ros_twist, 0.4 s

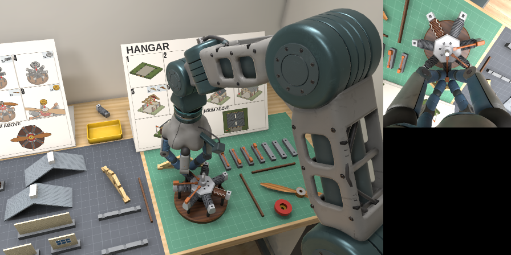R 557 168 84, 0 0 -100, 15 99 0, 13, tips 0 -16 158, 17 0 158, 0 16 158, -16 0 158. Base. Camera 48 234 688, 72 -11 -68, -10 -99 5

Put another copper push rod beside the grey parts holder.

twist: {linear: {x: 0.000, y: 0.000, z: 0.000}, angular: {x: 0.00, y: 0.00, z: 0.00}}
gripper: {position: 0.000}
thumb: {thumb_x: 0.000, thumb_y: 0.006, thumb_z: -0.005}
index: {index_x: -0.013, index_y: 0.000, index_z: -0.005}
middle: {middle_x: 0.000, middle_y: -0.014, middle_z: -0.007}
ring: {ring_x: 0.013, ring_y: 0.000, ring_z: -0.008}
cmd_vel: {linear: {x: 0.000, y: 0.000}, angular: {z: 0.000}}
